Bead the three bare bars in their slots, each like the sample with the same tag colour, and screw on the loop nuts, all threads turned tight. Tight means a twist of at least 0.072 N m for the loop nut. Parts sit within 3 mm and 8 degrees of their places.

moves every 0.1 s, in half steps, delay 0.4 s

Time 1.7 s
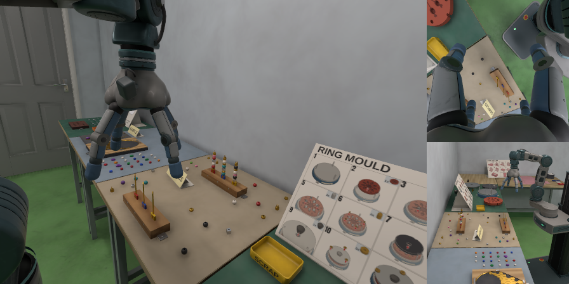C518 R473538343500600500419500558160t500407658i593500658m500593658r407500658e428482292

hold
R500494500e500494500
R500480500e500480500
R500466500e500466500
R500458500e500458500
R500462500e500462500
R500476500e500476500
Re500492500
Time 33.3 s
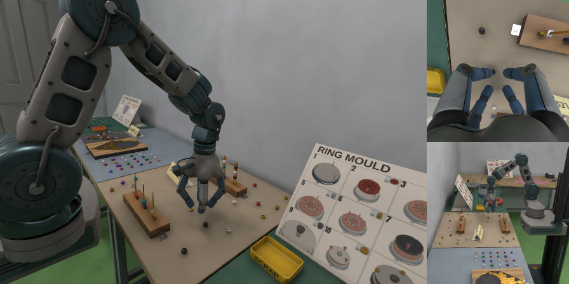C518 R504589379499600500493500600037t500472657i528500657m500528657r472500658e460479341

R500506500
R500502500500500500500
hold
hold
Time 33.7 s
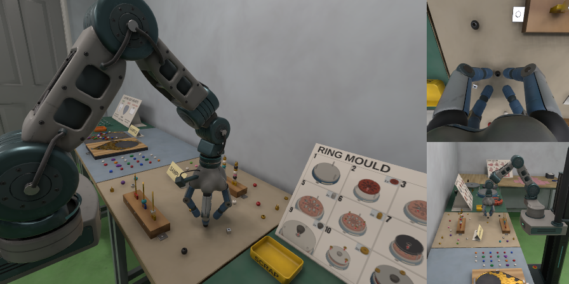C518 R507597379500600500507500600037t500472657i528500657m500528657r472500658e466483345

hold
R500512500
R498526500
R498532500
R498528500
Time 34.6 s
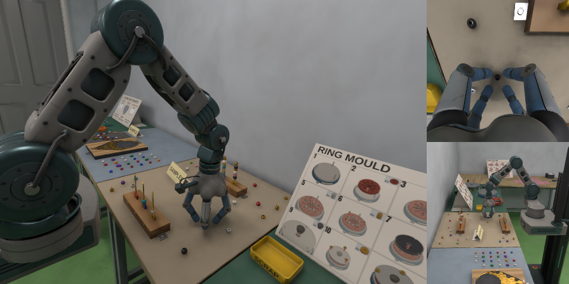C518 R507603379500600500507500600037t500472657i528500657m500528657r472500658e469486347

hold
Rt500504500i495500500m500495500r505500500
hold
Rr505500500
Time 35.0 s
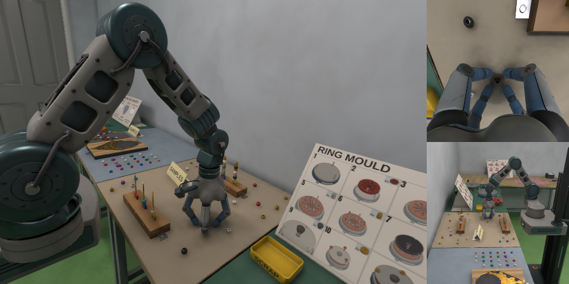C518 R507604379500600500507500600037t500472657i528500657m500528657r472500657e469486348

Rt500504500i495500500m500495500r505500500
Rt500504500i495500500m500495500r505500500
Ri495500500m500495500r505500500
Rt500504500i495500500m500495500r505500500
Rt500504500i495500500m500495500r505500500
Rt500504500i495500500m500495500r505500500
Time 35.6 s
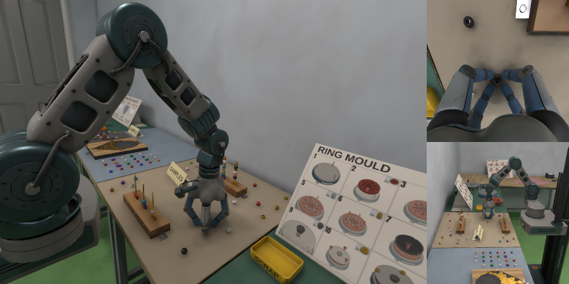C518 R507604379500600500507500600028t500476657i523500657m500523657r477500658e469486348

Rt500504500i495500500m500495500r505500500
Rt500500501i500500499m500495500r500500499
Rt500501499i497500498m500498498r504500498
Rt500504498i492500496m500494496r508500496
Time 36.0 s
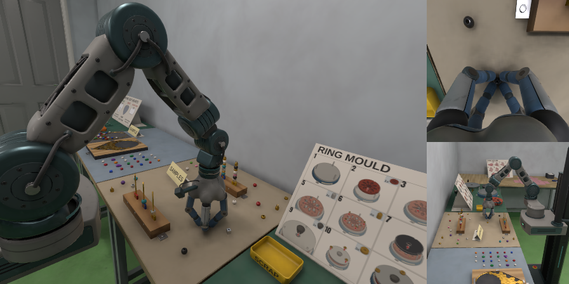C518 R507604379500600500507500600017t500481657i517500657m500517657r483500658e469486348

hold
Ri493500497r507500497
Rm500495498
hold
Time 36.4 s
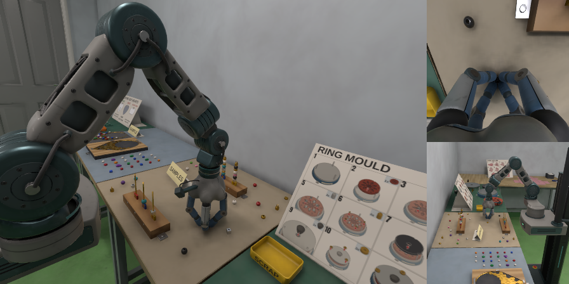C518 R507604379500600500507500600013t500482658i516500658m500514658r484500658e469486348

hold
R500480500
R498456500
R482434499
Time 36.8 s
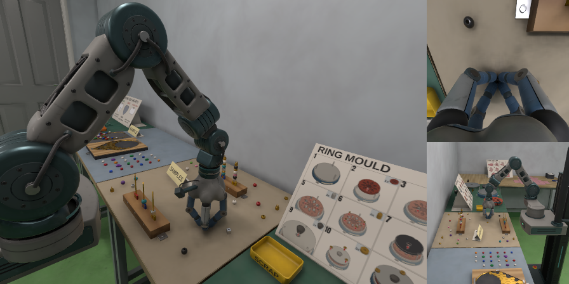C518 R507604379500600500507500600011t500483657i515500657m500514657r485500658e469486348

R464422498
R442420497
R426428497
R412438494
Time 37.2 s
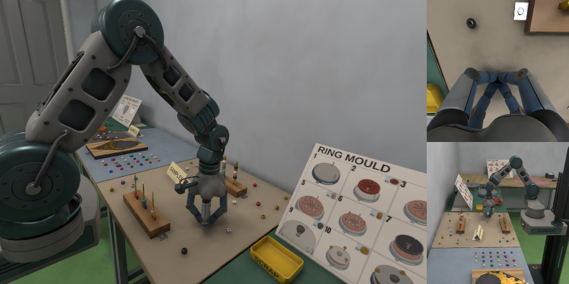C518 R506598379500600500507500600011t500483657i515500657m500514657r485500658e465482344

R406446494
R406454496
R410462496
R424476496
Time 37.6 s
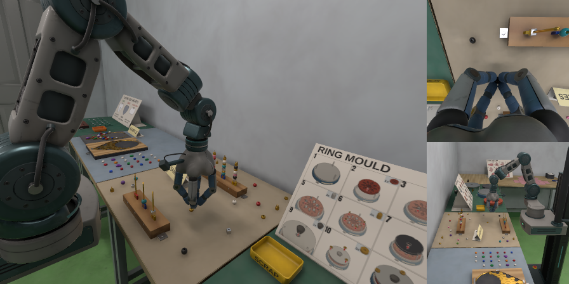C518 R496584379501600500507499600011t500483657i515500657m500514657r485500658e454476337

R444490495e473498477
R468502498
R484508499
hold
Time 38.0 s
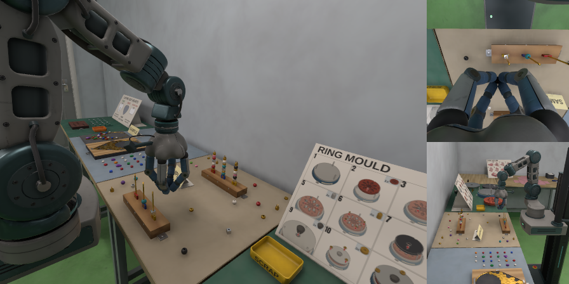C518 R476573378501600500507499600011t500483657i515500657m500514657r485500658e440472326

hold
hold
R500506502
R500512502
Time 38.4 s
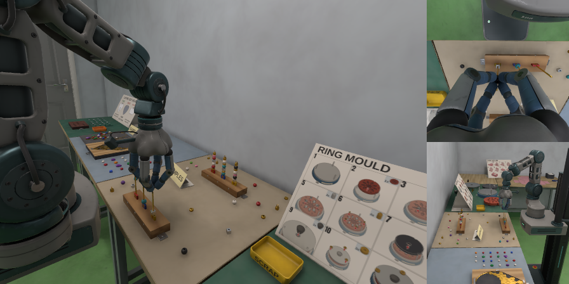C518 R468573377500600500507500600011t500483657i515500657m500514657r485500658e437472323

R500516500
R500518500
R500526500
R500536500
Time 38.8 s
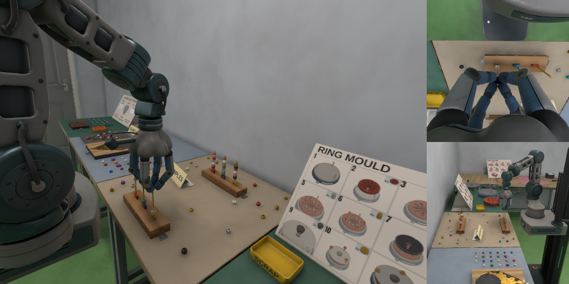C518 R468574377500600500507500600011t500483657i515500657m500514657r485500658e437472323

R500548500
R500554502
R500548502
R500534500
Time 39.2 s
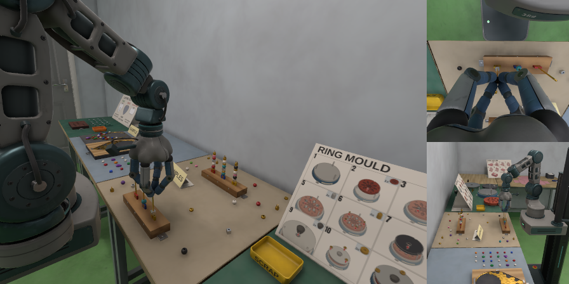C518 R468579377500600500507500600011t500483657i515500657m500513657r485500658e439472326

R498518500t500504498i494499498r506499497
hold
hold
hold
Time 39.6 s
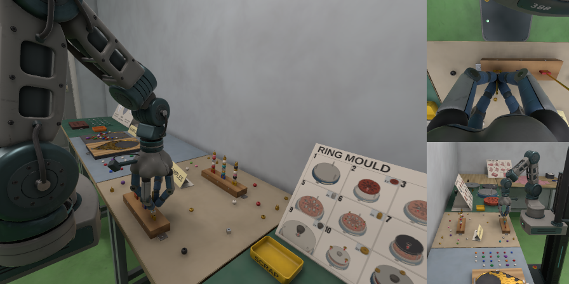C518 R468589377500600500507500600011t500483657i515500657m500513657r485500658e443474333

Rt500502499i497499499m500498499r503499499
R500502500t500500501i500500499m500499500r501500500
Rt500498500i502500500m500502500r498500500
R500496500t500496500i504500500m500504500r496500500
R500474500t500489499i512500499m500513499r488500499
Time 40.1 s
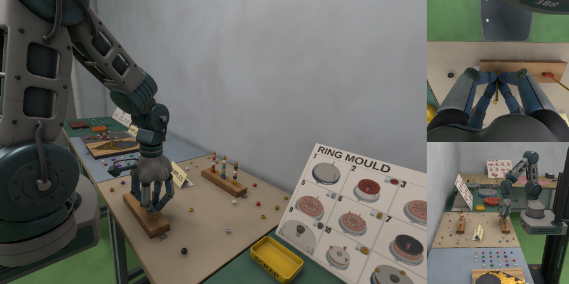C518 R468591377500600500507500600011t500483657i515500658m500514657r485500658e443474333

R500452500t500489500i512500500m500513500r488500500
R500434500t500493500i509500500r491500500
R502430502t500498500r496500500
R512446507i501500500
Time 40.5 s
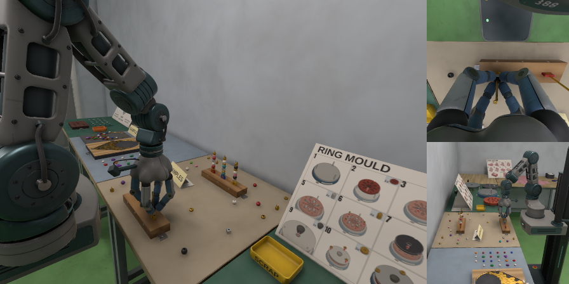C518 R468590377500600500507500600017t500480657i518500658m500516657r482500658e443474333

R527470511500500498500
R553490521502500498500
R577502530502502498500
R594510536502502496500
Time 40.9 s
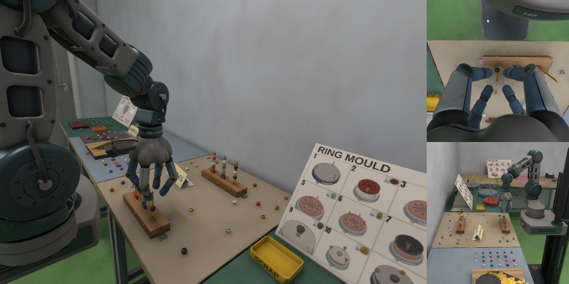C518 R468576377500600501507499600037t500472657i528500658m500528657r472500658e439472325

R602514539502500496500
R604514539502500496500e559524557
R604516539502500494500
R602516539504500494500
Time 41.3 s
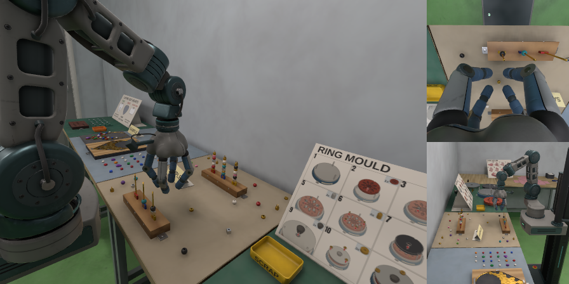C518 R481574382501600502508498600037t500472657i528500658m500528657r472500658e443472329

R604516541
R604518541504500494500
R602520541
R602518541502500494500
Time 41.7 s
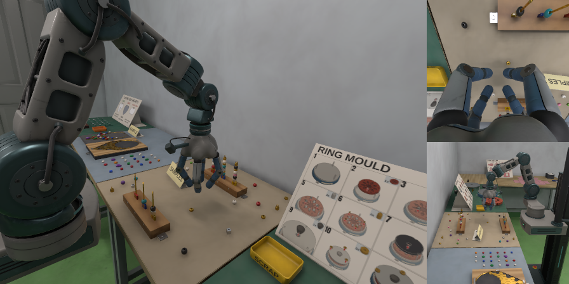C518 R503578390503600503507497600037t500472657i528500658m500528657r472500658e456477341

R604520541502500494500
R604520541504500494500
R602520541e568556543
R602520541504500496500
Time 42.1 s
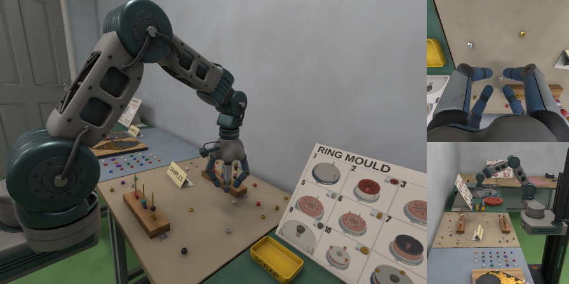C518 R525581399505600505507495600037t500472657i528500658m500528657r472500658e471483352

R602522541504500494500
R602524541
R602524541502500494500
R600526541504500494500
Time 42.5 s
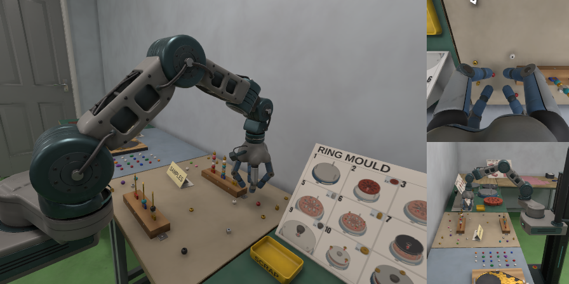C518 R547586408507600507507493599037t500472657i528500658m500528657r472500658e486494362

R594526538504502494500
R575524532502502494500
R553522523502500494500
R527518511
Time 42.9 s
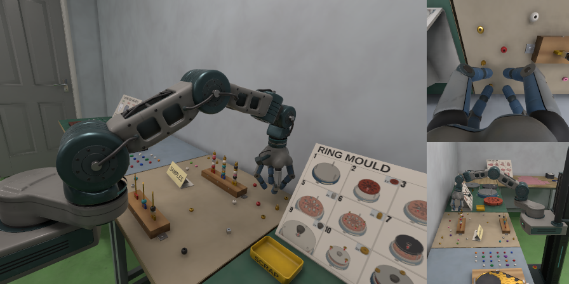C518 R569590416509599509507491599037t500472657i528500658m500528657r472500658e501508372

R512514505
R502508502
hold
hold
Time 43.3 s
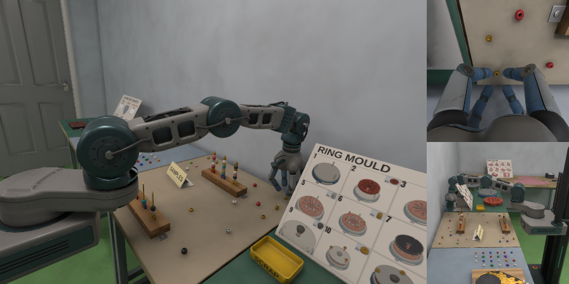C518 R583596421511599511507489599037t500472657i528500658m500528657r472500658e511525383

hold
Rt500504500i494500500m500495500r505500500
R500502500
Rt500504500m500495500r505500500
